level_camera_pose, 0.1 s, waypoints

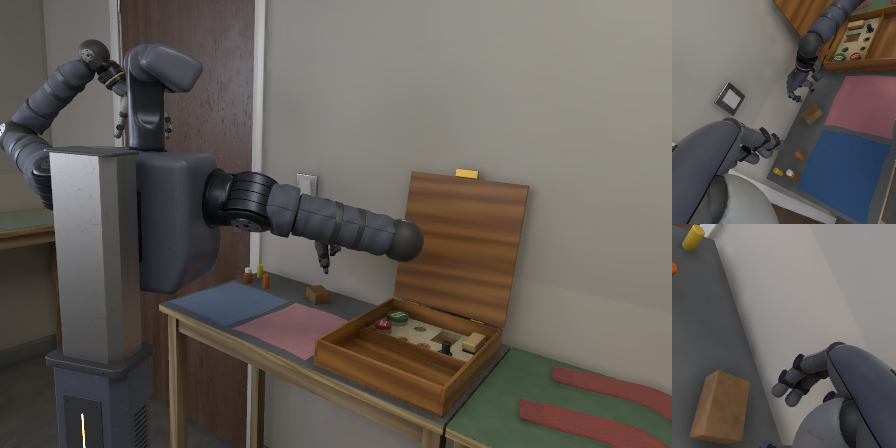R -6 446 1408, 17 98 7, -8 -6 100, 38, tips 15 20 124, 24 74 126, 7 74 125, -10 40 66, -21 39 59. L -502 81 1306, 4 100 -2, -97 3 -26, 96, tips 15 12 123, 21 -106 124, 4 -106 125, -13 -107 122, -28 -104 102. Base. Camera 564, 1 22 98, 100 -6 0
R498611602517598507492494600038t500500500i500500500m500500500r500500500l500500500 L375520576504600498403503474096t500500500i500500500m500500500r500500500l500500500 B500500500

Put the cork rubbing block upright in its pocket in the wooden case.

R497613604515599503523494597045t500497500i500503499m500504500
